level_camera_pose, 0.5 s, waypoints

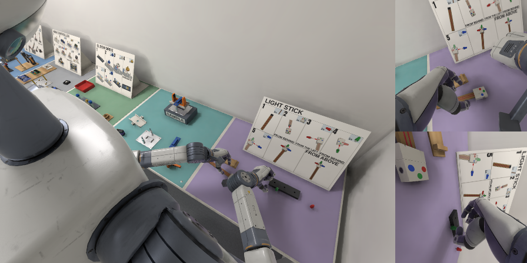R 281 765 339, 67 71 -23, 34 -3 94, 13, tips 17 26 106, 17 65 107, 6 43 74, -10 40 66, -21 39 59. L 98 753 418, 31 92 -23, -60 0 -80, 28, tips 15 -17 124, 15 -77 126, 6 -44 74, -10 -40 66, -21 -38 60. Base. Camera 810, -4 76 65, 100 5 0
R570691335567571477534497594013t500500500i500500500m500500500r500500500l500500500 L524688354531592477440500420028t500500500i500500500m500500500r500500500l500500500 B500500500

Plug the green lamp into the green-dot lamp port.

R582692331577561481524500597012t501502500i500501500m499500500 L531692349526595480438500421027
